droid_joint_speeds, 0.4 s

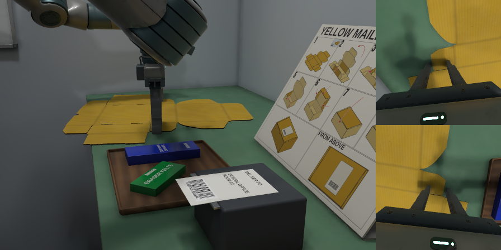R joints 49 9 -74 86 48 -89 99, 552 47 15, 3 6 -100, -49 -87 -7, 51. L joints 50 24 -40 50 49 -88 -19, 721 344 15, -4 -7 -100, -49 -87 8, 50. Torso joints 837. Base. Camera 118 -777 290, 52 81 -29, 84 -54 -1

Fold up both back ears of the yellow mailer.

[0.03, -0.07, 0.01, -0.11, 0.01, 0.01, -0.05, 0.61, -0.04, 0.01, 0.00, 0.11, -0.01, -0.04, 0.10, 0.61, -0.001, 0.000, 0.000, 0.000]
